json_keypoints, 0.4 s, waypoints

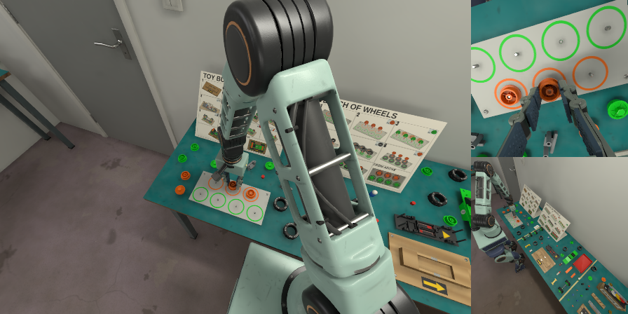R 328 299 57, -1 -1 -100, -1 100 -1, 32. Base. Camera -13 160 767, 53 20 -82, 35 -94 0
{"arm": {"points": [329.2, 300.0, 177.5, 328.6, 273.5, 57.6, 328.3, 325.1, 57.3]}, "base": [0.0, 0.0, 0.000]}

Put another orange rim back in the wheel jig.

{"arm": {"points": [327.1, 299.4, 170.7, 327.6, 276.8, 50.9, 327.5, 320.5, 50.6]}, "base": [0.0, 0.2, 0.000]}
